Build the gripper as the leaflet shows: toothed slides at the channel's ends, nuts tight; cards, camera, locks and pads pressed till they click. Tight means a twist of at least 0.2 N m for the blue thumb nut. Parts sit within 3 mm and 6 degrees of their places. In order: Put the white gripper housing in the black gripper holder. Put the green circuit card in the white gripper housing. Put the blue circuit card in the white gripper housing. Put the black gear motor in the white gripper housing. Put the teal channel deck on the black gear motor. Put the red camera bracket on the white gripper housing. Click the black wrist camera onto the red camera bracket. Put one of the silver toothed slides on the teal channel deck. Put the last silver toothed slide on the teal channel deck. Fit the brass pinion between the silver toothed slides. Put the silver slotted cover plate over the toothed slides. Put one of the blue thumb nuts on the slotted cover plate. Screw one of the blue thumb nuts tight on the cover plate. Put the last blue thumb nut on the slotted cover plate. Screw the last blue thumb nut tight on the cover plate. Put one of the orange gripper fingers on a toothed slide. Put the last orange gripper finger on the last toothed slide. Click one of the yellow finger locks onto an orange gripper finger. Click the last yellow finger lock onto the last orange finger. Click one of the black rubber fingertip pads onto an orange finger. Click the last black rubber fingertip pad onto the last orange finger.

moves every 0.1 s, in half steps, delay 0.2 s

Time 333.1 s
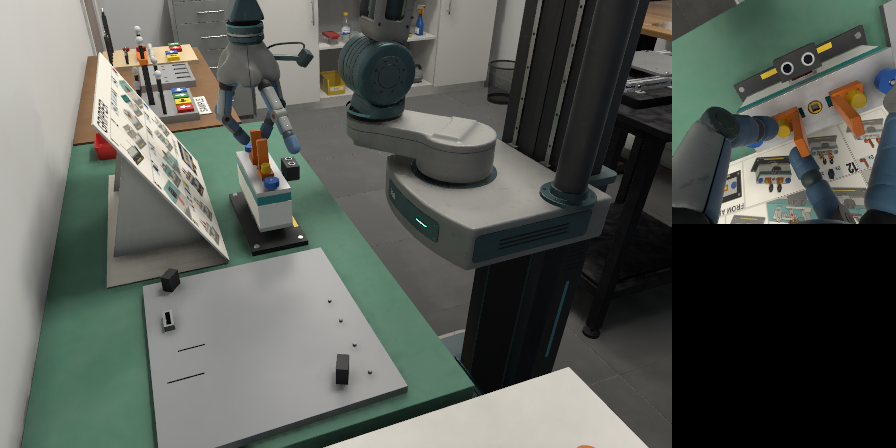C530 R462575469499600500424499435021t500480658i622500640m500520657r378500640e529490493

R500484500
R500496500
hold
hold
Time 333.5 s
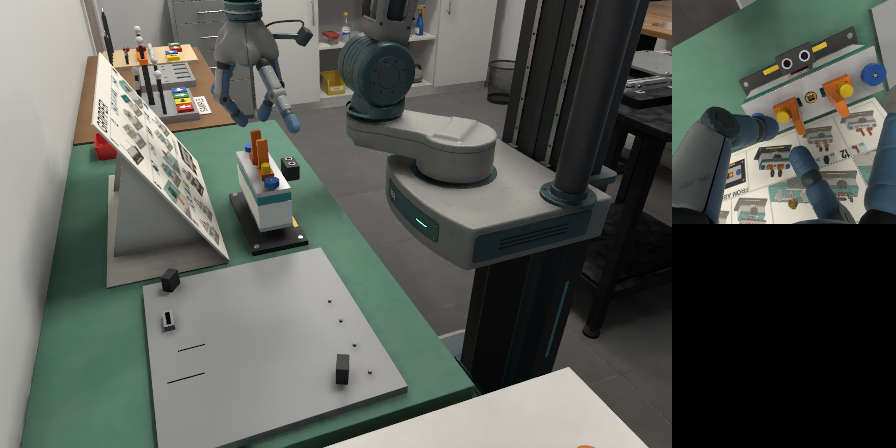C530 R462569469499600500424499435021t500480658i623500639m500520657r376500639e530490493

hold
Rt500495502i499500501m500505502r501500501
Rt500476506i491500507m500524507r509500507
Rt500453505i480500514m500550506r520500514
Rt500443500i474500516m500562499r526500516
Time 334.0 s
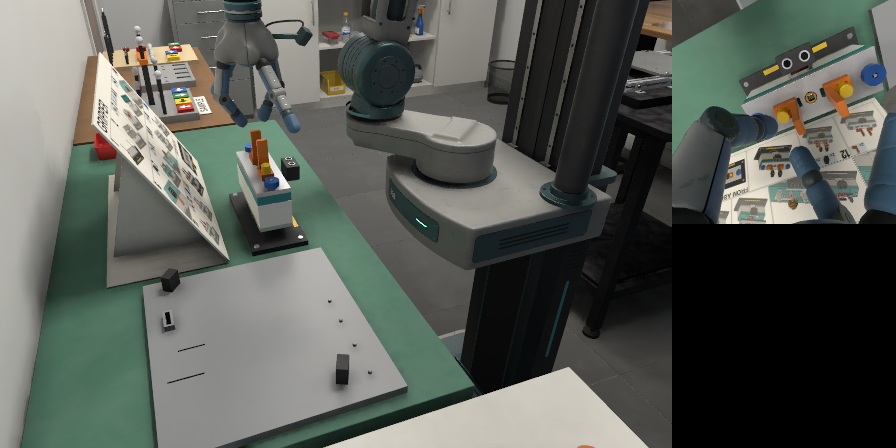C530 R462569469499600500424499435036t500472661i621500641m500527660r379500640e530490493

Rt500453494i478500512m500551494r522500512
Rt500472493
Rt500488496
Ri498500501r502500501
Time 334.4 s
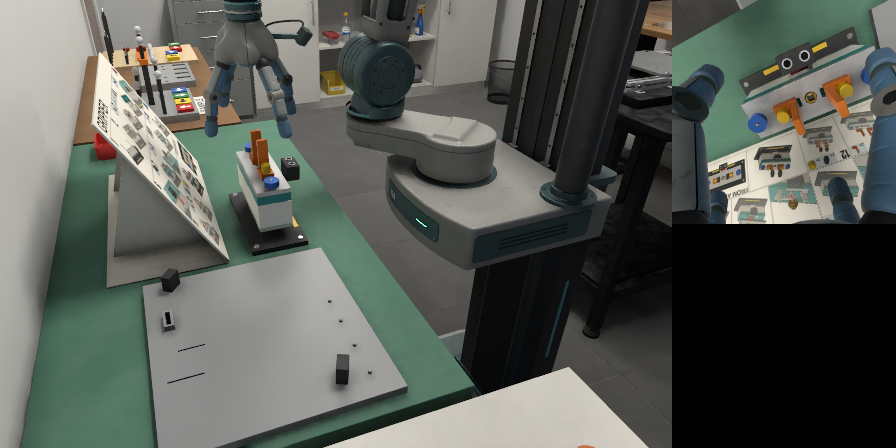C530 R462569469499600500424499435153t500414660i597500656m500586660r403500656e530490493

Rt500501500i498500500m500500499r502500500
R500496483t500512500i487500500m500489499r513500500
R504490458502498499500t500512500
R510482426504494501500t500511500i488500500m500489500r512500500
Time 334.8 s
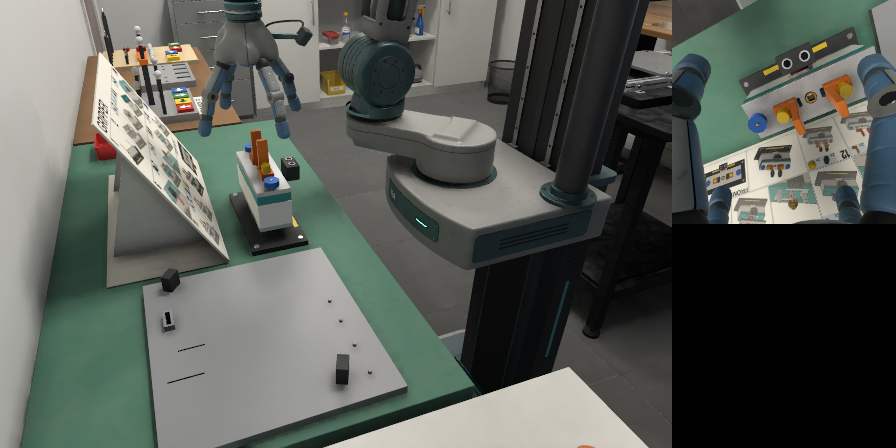C530 R462569468499600500424499435160t500411658i590500658m500590658r410500658e529490493

R516478401509488501500t500511500i489500500m500489500r512500500
R524480388513484500500t500511500i488500500m500488500r512500500
R531484383515480499500t500511500i488500500m500489500r512500500
R538492385515478501500t500511500i489500500m500489500r512500500
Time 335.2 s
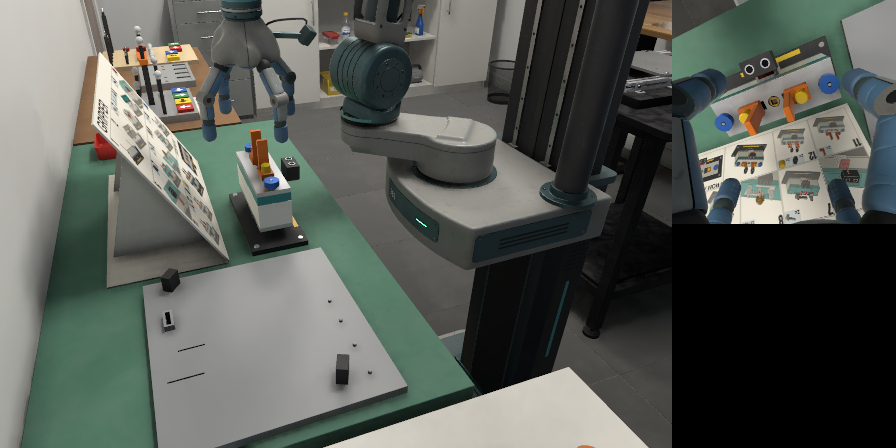C530 R466565449498600506429503430129t500427658i574500658m500575658r426500658e524490488

R543496387518478502500t500511500i488500500m500488500r512500500
R531512389518476502500t500511500i488500500m500488500r512500500
R509534393518476502500t500511500i488500500m500489500r512500500
R475556411516476503500t500512500i488500500m500488500r512500500
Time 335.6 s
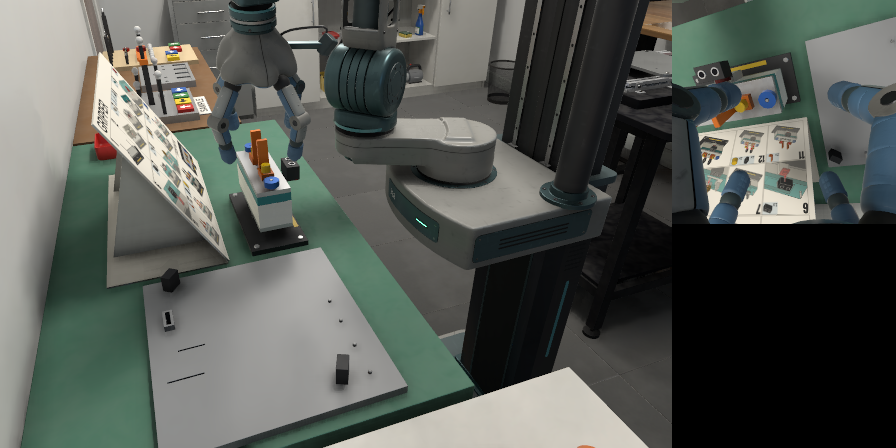C530 R473564429496599516439510421105t500439658i562500658m500563658r439500658e516489477

R447570432514478504500t500512500i488500500m500488500r512500500
R425578456513480506500t500512500i488500500m500488500r512500500
R415580470511480507500t500513500i487500500m500488500r512500500
R411578480508484506500t500513500i487500500m500487500r513500500
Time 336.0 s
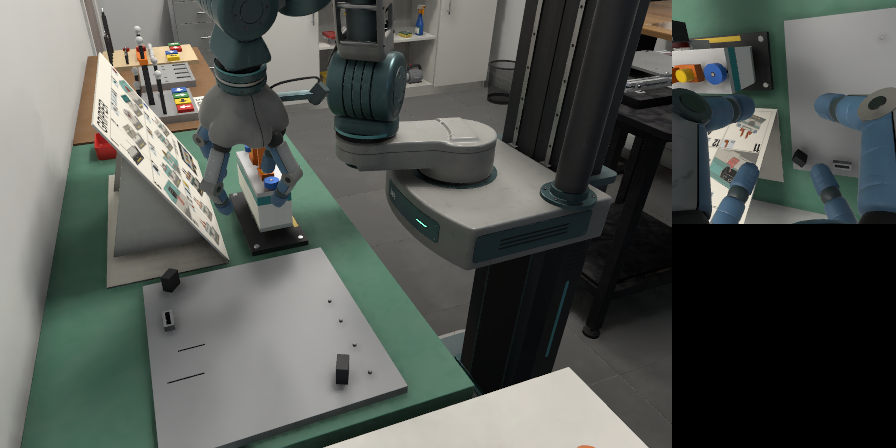C530 R466576411491596527453520414076t500454658i548500658m500549658r453500658e508490452

R407578484506488504500t500513500i487500500m500487500r513500500
R413572486503492503500t500506500i489500500m500487500r511500500
R424564488t500505500i494500500m500494500r506500500
R442548493t500502499i499500499r501500499
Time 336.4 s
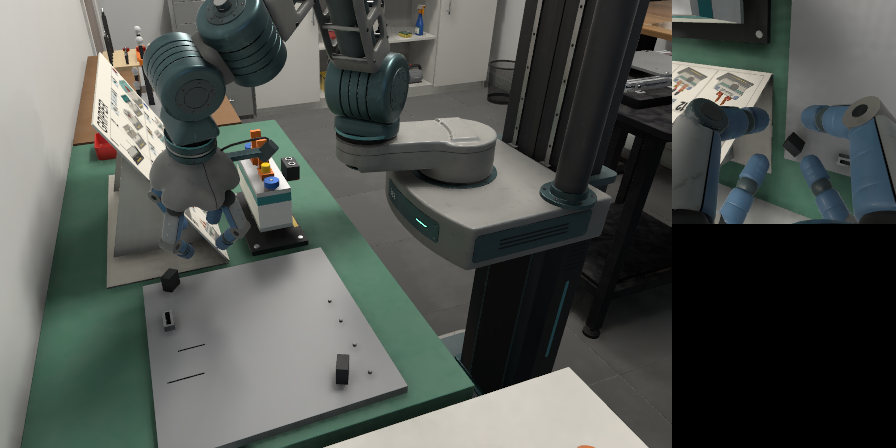C530 R446594406486593533462526411042t500471658i531500658m500532658r470500658e495499431

R459534497t500505498i494500498m500495498r506500498
R474520498t500501500i498500500m500497500r501500500
Rm500498500
Rt500498501r499500501
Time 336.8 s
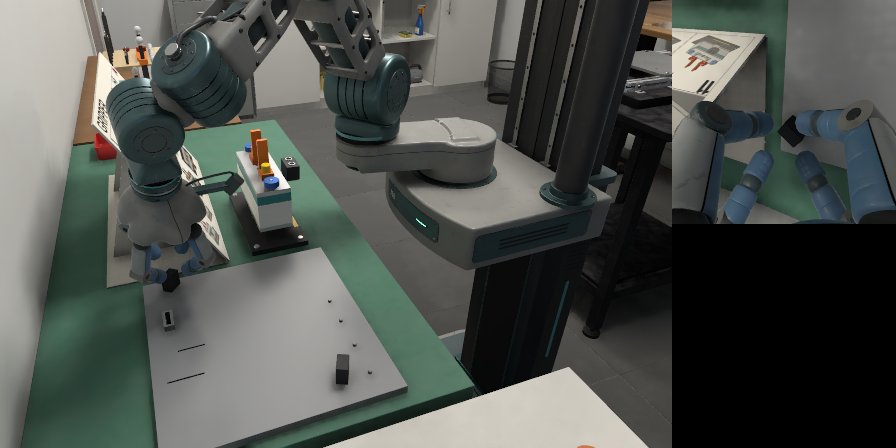C530 R437602405485593533462525411033t500475657i526500657m500527657r474500657e488505426

hold
hold
R498514501500492500500
R499526503500482500500
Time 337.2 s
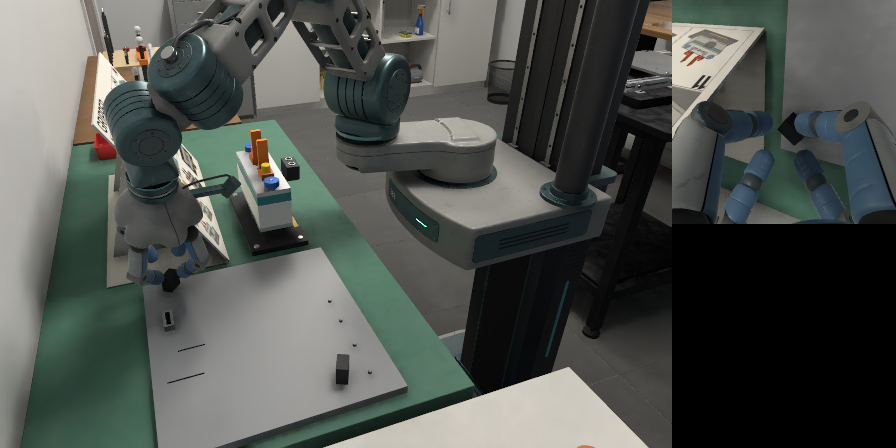C530 R437602405485593532462525411035t500473658i527500658m500527657r473500658e488505427

R499530503500484500500
R501524502t500506500i495500500m500495500r505500500
R500516500498498501500
R500508500t500506500i494500500m500495500r506500500e496508506
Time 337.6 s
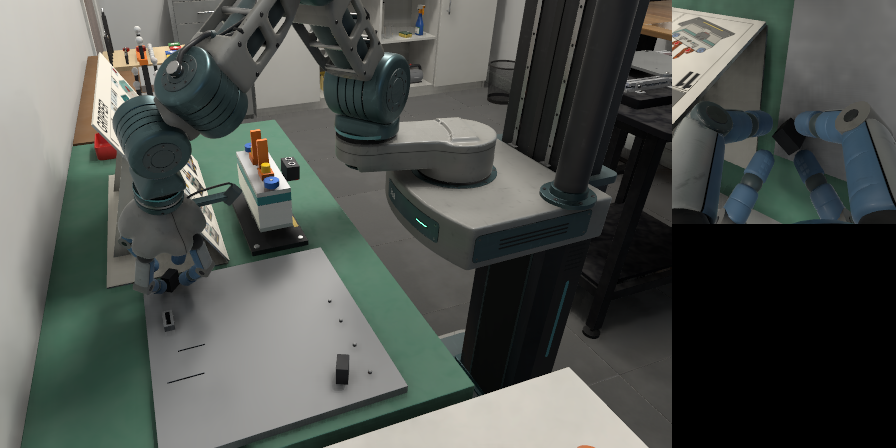C530 R436608405482593531470525408033t500474658i526500658m500526658r474500658e488506426

R498504501t500506500i494500500m500495500r506500500
Rt500503500i494500500m500495500r506500500
R499502498t500500499i494500500m500500499r506500500
R500502500i494500500r506500500
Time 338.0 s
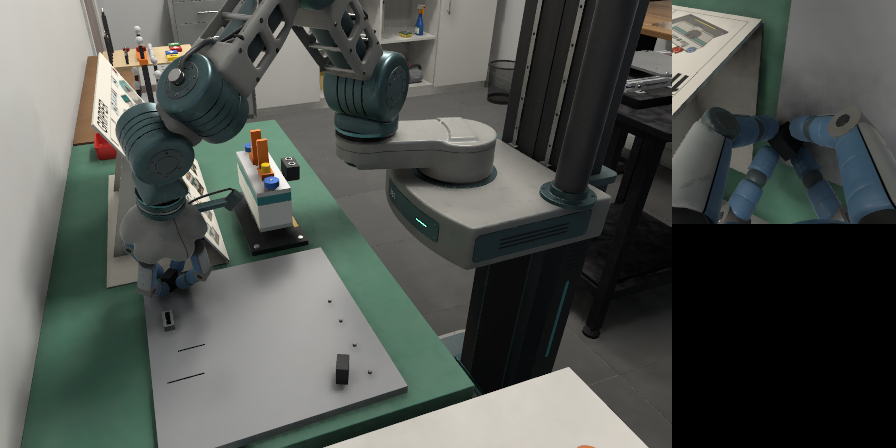C530 R436609405481593530471524408023t500480659i518500658m500521658r481500658e487507427

Ri499500500r506500500
Rt500506498i495500497m500493498r505500497
Rt500511496i486500492m500484494r514500492
R500498500t500515494i479500488m500479491r519500488
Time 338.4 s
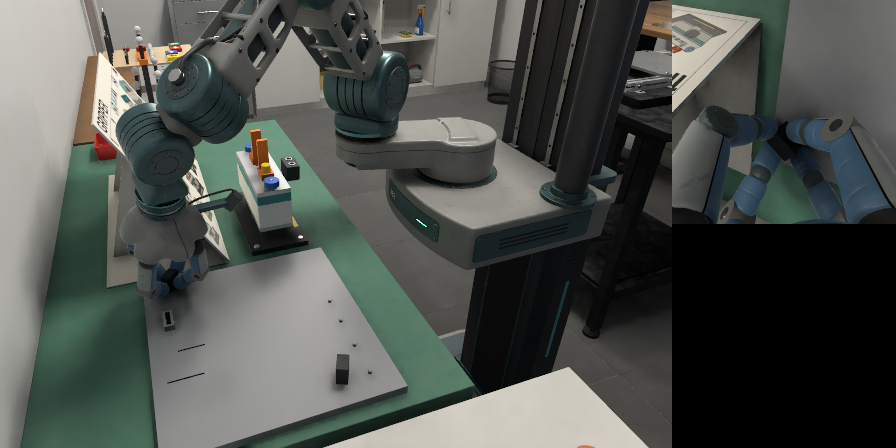C530 R436609405481594530471524407024t500479658i516500658m500522657r485500659e487507427

R500490500t500511495i484500491m500484492r515500491
R500482500m500484492
R500472500
R510454503
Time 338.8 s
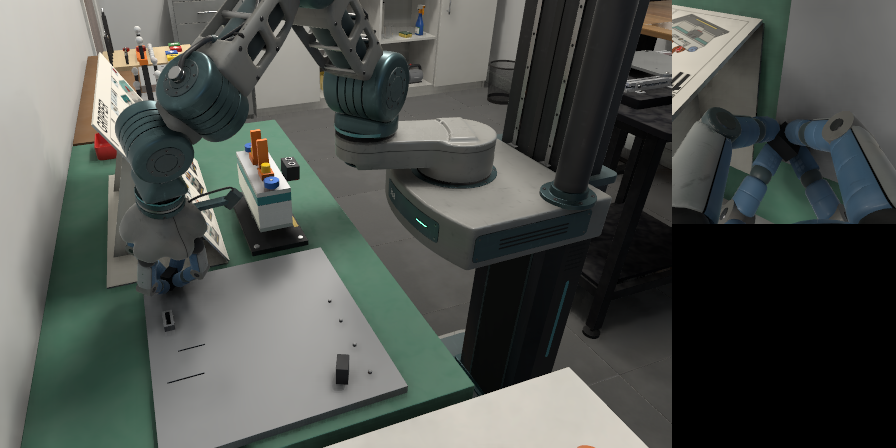C530 R436607405481594530471524407020t500481657i515500657m500520657r486500657e488506428

R525432510
R539414516
R547402520t500512494i482500489m500481490r517500490
R550396521502508499500t500513494i480500489m500479489r519500489
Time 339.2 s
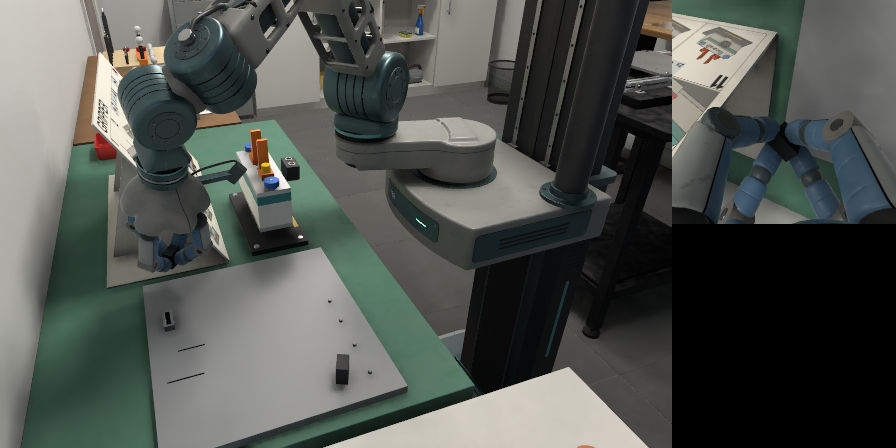C530 R440594407481594530471523407020t500481657i515500657m500520657r486500657e493500433

R552394526502524499500t500514493i478500487m500477487r521500487
R549400536502542499500
R546408546502552499500
R543428563502560499500e521490480
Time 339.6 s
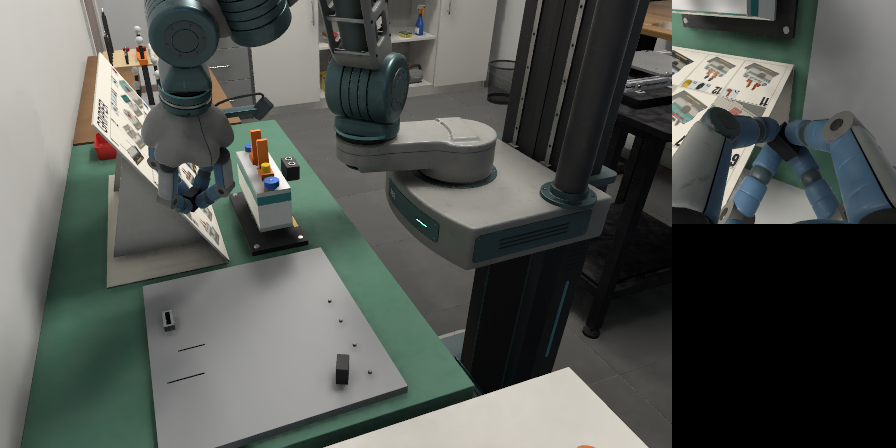C530 R451572413485594532457523413019t500481657i515500657m500520657r486500657e502493440

R539458586502566499500e522488501
R533488607504566499500e526486527
R533510618504564499500e530488551
R534522609502558499500e534492562
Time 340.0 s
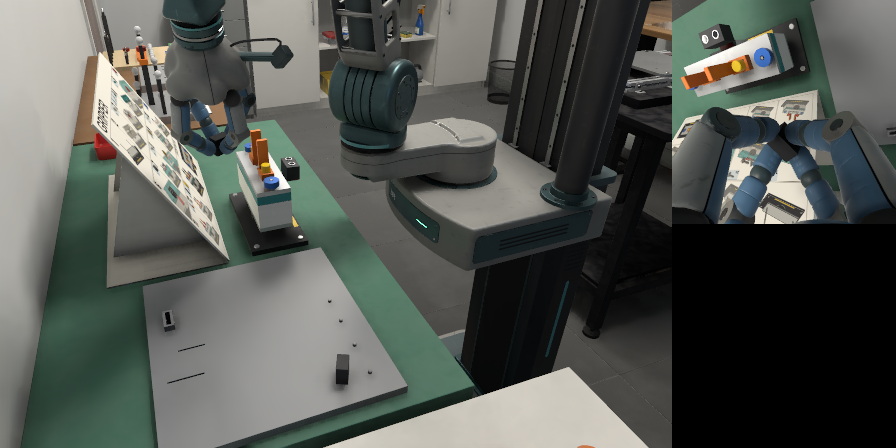C530 R459562430500594534424522439019t500481657i515500657m500520657r486500657e507490443

R533526594502546499500
R528522573502530499500
R520516550500516500500
R512510530
